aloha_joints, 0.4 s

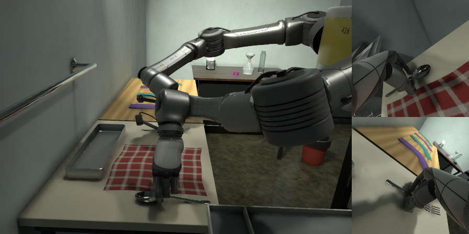R joints 78 29 -88 64 -113 100 -38, 658 -154 4, 0 0 -100, 2 -100 0, 7, tips 17 34 122, 18 68 124, 7 47 80, -11 43 72. L joints 65 47 -82 103 61 -109 161, 621 279 16, 0 0 -100, 1 -100 0, 8, tips 17 -33 122, 19 -68 124, 6 -47 80, -11 -43 71. Torso joints 700. Base. Camera 578 839 438, 2 -94 -35, -100 -3 3
[1.133, 0.827, -1.436, 1.791, 1.071, -1.895, 2.806, 0.07, 0.017, -0.033, 0.122, 0.019, -0.068, 0.124, 0.006, -0.047, 0.080, -0.011, -0.043, 0.071, 1.358, 0.499, -1.530, 1.119, -1.975, 1.746, -0.672, 0.07, 0.017, 0.034, 0.122, 0.018, 0.068, 0.124, 0.007, 0.047, 0.080, -0.011, 0.043, 0.072, 0.700, 0.000, 0.000, 0.000]

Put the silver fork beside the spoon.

[1.131, 0.826, -1.436, 1.789, 1.070, -1.893, 2.805, 0.00, 0.018, -0.040, 0.123, 0.020, -0.060, 0.124, 0.006, -0.047, 0.080, -0.011, -0.043, 0.071, 1.358, 0.505, -1.529, 1.131, -1.976, 1.745, -0.663, 0.00, 0.018, 0.042, 0.122, 0.020, 0.059, 0.124, 0.007, 0.047, 0.080, -0.011, 0.043, 0.072, 0.700, 0.000, 0.000, 0.000]
